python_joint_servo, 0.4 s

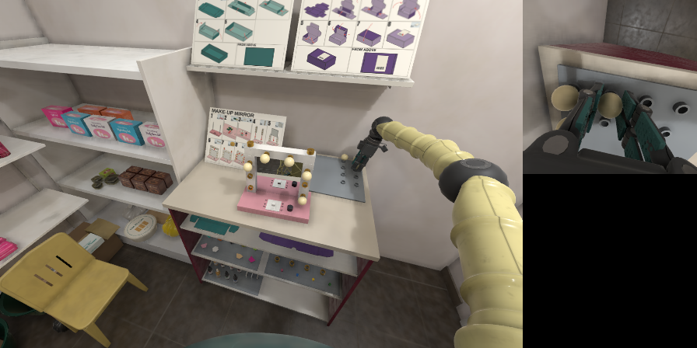R joints 90 33 71 37 115 75 111, 1015 -451 43, 6 17 -98, -93 36 0, 32. Torso joints 676. Base. Camera 136 4 676, 78 4 -63, 5 -100 0
arm.servo_j([1.576, 0.573, 1.236, 0.645, 2.010, 1.307, 1.943])
arm.gripper.move(0.032)
torso.move(0.676)
base.move(0.000, 0.000, 0.000)

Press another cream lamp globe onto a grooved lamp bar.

arm.servo_j([1.577, 0.572, 1.235, 0.645, 2.009, 1.308, 1.943])
arm.gripper.move(0.000)
